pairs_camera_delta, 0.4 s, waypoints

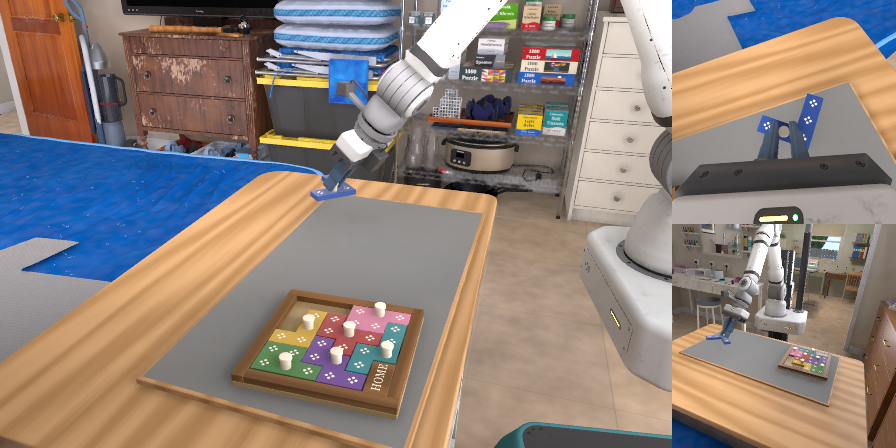R -3 -78 1001, -49 59 64, 57 -33 75, 14. Camera 462, 0 -91 -42

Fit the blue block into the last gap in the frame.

position x=-7 y=+22 z=-54 rotation rx=+1.2 ry=-23.5 rz=-10.9 grip=-14
